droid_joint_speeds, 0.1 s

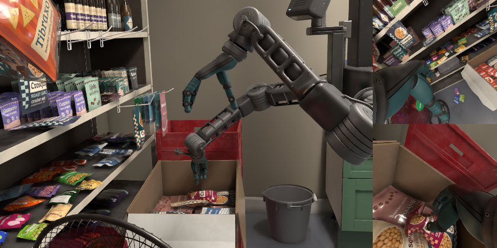R joints 84 39 -116 70 -113 86 -44, 590 -402 522, 0 0 -100, -11 -99 0, 45, tips 15 16 124, 21 77 126, 4 77 125, -13 78 122. L joints 90 65 -48 109 78 -102 37, 500 332 981, 0 0 -100, -100 0 0, 96, tips 15 12 123, 21 -106 124, 4 -106 125, -13 -107 122. Torso joints 134. Base. Camera 475 1376 1159, 8 -97 -21, -100 -8 -5

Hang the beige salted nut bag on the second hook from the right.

[-0.14, -0.12, -0.01, -0.21, -0.04, -0.13, 0.02, 0.53, 0.000, 0.000, 0.000, 0.000, 0.000, 0.000, 0.000, 0.000, 0.000, 0.000, 0.000, 0.000, 0.00, 0.00, 0.00, 0.00, 0.00, 0.00, -0.01, 0.00, 0.000, 0.000, 0.000, 0.000, 0.000, 0.000, 0.000, 0.000, 0.000, 0.000, 0.000, 0.000, 0.000, 0.000, 0.000, 0.00]
